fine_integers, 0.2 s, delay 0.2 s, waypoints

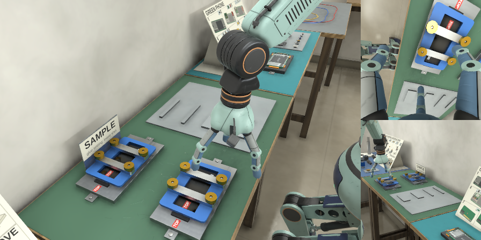R 296 305 101, 5 3 -100, 98 -17 4, 140, tips 0 -79 147, 67 39 147, -67 38 148. Base. Camera 137 805 554, 40 -73 -56, -88 -47 -2
29635,30521,10126,23995,20165,852,13956,0,-7884,14739,6708,3866,14721,-6679,3846,14764,0,0,0

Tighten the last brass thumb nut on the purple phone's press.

29567,27712,12584,16668,25864,2085,14210,0,-8284,14639,7121,4135,14612,-7081,4065,14657,-4,36,5
